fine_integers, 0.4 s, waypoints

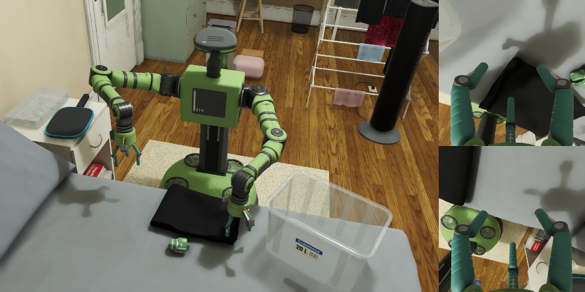R 461 -269 174, 13 5 -99, 77 -64 7, 89. L 625 219 77, 3 -1 -100, 88 -47 3, 91. Camera 1692 281 1222, -80 -11 -58, -18 98 6
46146,-26907,17411,28284,13303,2206,8866,62512,21853,7709,26763,15979,337,9079

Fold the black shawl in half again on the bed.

46146,-26912,17409,28279,13302,2209,8867,58656,20688,9690,29559,8727,-74,8051
